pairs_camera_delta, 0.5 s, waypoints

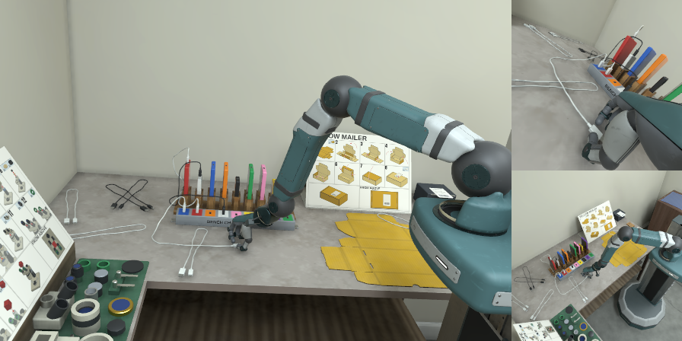R -62 237 1329, -29 91 28, -54 -40 74, 9, tips 18 29 107, 19 63 107, 6 44 66. Base. Camera 707, 10 -93 -37

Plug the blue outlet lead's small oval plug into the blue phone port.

position x=+0 y=+0 z=+0 grip=-7 thumb thumb_x=-1 thumb_y=+3 thumb_z=-1 index index_x=+0 index_y=-5 index_z=+0 middle middle_x=+0 middle_y=+0 middle_z=+8 | base forward=+0 left=+0 turn_left=+0.0
